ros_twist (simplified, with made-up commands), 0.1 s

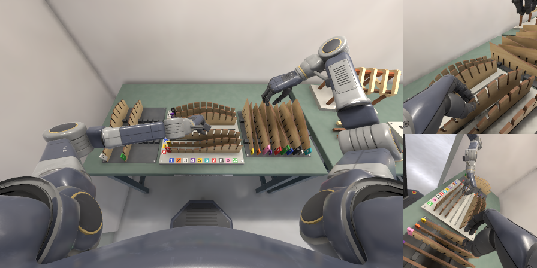R 544 -311 236, 0 0 -100, 0 100 0, 16, tips 15 32 124, 24 62 125, 6 63 125, -9 40 66, -22 39 59. L 478 -12 107, 2 -33 -94, -98 19 -8, 1, tips 15 -39 124, 20 -55 126, 4 -53 125, -13 -50 122, -27 -51 110. Base. Head 0 57. Camera 104 -1 664, 54 0 -84, 0 -100 0

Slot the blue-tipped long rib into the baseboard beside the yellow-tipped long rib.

right_twist: {linear: {x: 0.000, y: 0.000, z: 0.000}, angular: {x: 0.00, y: 0.00, z: 0.00}}
right_gripper: {position: 0.016}
right_thumb: {thumb_x: 0.000, thumb_y: 0.000, thumb_z: 0.000}
right_index: {index_x: 0.000, index_y: 0.000, index_z: 0.000}
right_middle: {middle_x: 0.000, middle_y: 0.000, middle_z: 0.000}
right_ring: {ring_x: 0.000, ring_y: 0.000, ring_z: 0.000}
right_little: {little_x: 0.000, little_y: 0.000, little_z: 0.000}
left_twist: {linear: {x: -0.001, y: 0.001, z: -0.013}, angular: {x: 0.00, y: 0.02, z: 0.13}}
left_gripper: {position: 0.000}
left_thumb: {thumb_x: -0.015, thumb_y: 0.001, thumb_z: -0.007}
left_index: {index_x: 0.000, index_y: 0.000, index_z: 0.000}
left_middle: {middle_x: 0.005, middle_y: -0.008, middle_z: 0.013}
left_ring: {ring_x: 0.000, ring_y: 0.000, ring_z: 0.000}
left_little: {little_x: 0.000, little_y: 0.000, little_z: 0.000}
cmd_vel: {linear: {x: 0.000, y: 0.000}, angular: {z: 0.00}}
head: {pan: 0.00, tilt: 0.00}
